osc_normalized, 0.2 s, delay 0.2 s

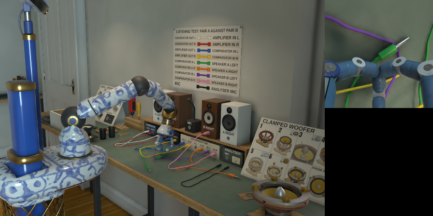R 542 -51 37, -30 -6 -95, -62 78 14, 1, tips 0 -9 133, 8 4 133, -7 4 133. Base. Camera -595 -1412 642, 63 75 -20, 77 -64 0

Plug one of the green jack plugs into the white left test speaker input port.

[-0.002, -0.001, -0.065, -0.005, -0.005, 0.000, 1.00, 0.000, 0.008, -0.005, -0.011, -0.006, -0.015, 0.014, -0.005, -0.008, 0.000, 0.000, 0.000]
